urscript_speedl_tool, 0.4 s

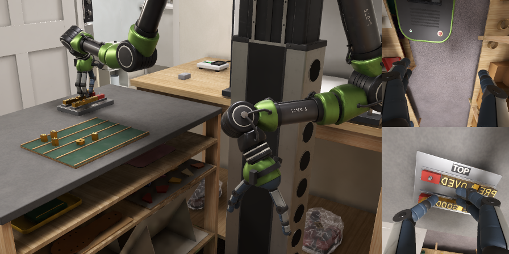R -414 471 1633, 0 100 0, -25 0 -97, 33, tips 0 -22 144, 12 28 147, -12 28 146. L 162 547 846, 0 100 0, 73 0 -68, 126, tips 0 75 145, 12 -74 147, -12 -74 147. Base. Camera 533, 0 36 93, 100 0 0

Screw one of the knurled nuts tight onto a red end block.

speedl(in_tool([-0.011, 0.022, 0.000, 0.00, 0.00, 0.00]), a=5) # right
rq_move(169) # right
set_thumb([0.000, -0.016, 0.005]) # right
set_index([0.000, 0.000, 0.000]) # right
set_middle([0.000, 0.000, 0.000]) # right
speedl(in_tool([0.000, 0.000, 0.000, 0.00, 0.00, 0.00]), a=5) # left
rq_move(0) # left
set_thumb([0.000, 0.000, 0.000]) # left
set_index([0.000, 0.000, 0.000]) # left
set_middle([0.000, 0.000, 0.000]) # left
set_base([0.000, 0.000, 0.000])
